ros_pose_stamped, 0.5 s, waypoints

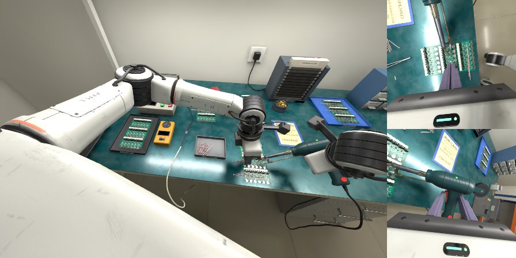R 519 -245 120, 56 -33 -76, 42 -68 60, 43. L 466 -36 24, 8 -23 -97, -94 -35 1, 1. Base. Head 27 50. Camera 139 35 519, 57 29 -76, 45 -89 0
right_pose: {position: {x: 0.5186, y: -0.2445, z: 0.1196}, orientation: {x: 0.888, y: 0.304, z: 0.226, w: 0.261}}
right_gripper: {position: 0.0432}
left_pose: {position: {x: 0.4656, y: -0.0364, z: 0.0241}, orientation: {x: 0.816, y: -0.565, z: 0.099, w: 0.073}}
left_gripper: {position: 0.0014}
base: {forward: 0.0000, left: 0.0000, turn_left: 0.000}
head: {pan: 0.471, tilt: 0.871}

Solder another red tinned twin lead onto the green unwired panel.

right_pose: {position: {x: 0.5186, y: -0.2445, z: 0.1196}, orientation: {x: 0.888, y: 0.304, z: 0.225, w: 0.260}}
right_gripper: {position: 0.0420}
left_pose: {position: {x: 0.4656, y: -0.0363, z: 0.0233}, orientation: {x: 0.816, y: -0.565, z: 0.101, w: 0.069}}
left_gripper: {position: 0.0115}
head: {pan: 0.468, tilt: 0.871}
